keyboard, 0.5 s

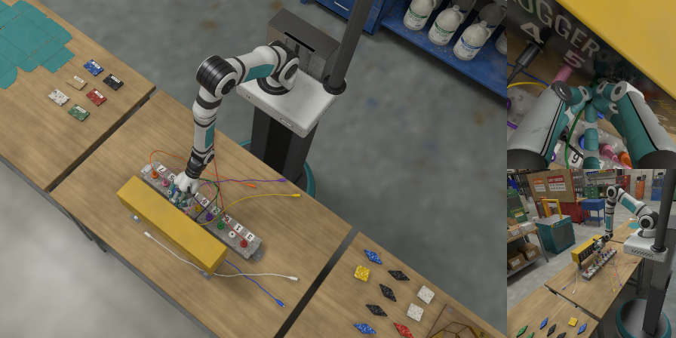R -198 1797 683, -41 74 -53, -62 20 76, 9, tips 0 -11 145, 11 -3 145, 5 8 144, -11 14 147, -17 -4 147. Base. Camera 1965, 5 90 42, 100 -6 0

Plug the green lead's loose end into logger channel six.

> d8 r4 w11 z19 thumb 0 -13 3 index 14 -4 3 middle 8 12 3 ring -8 12 4 little -15 -4 3
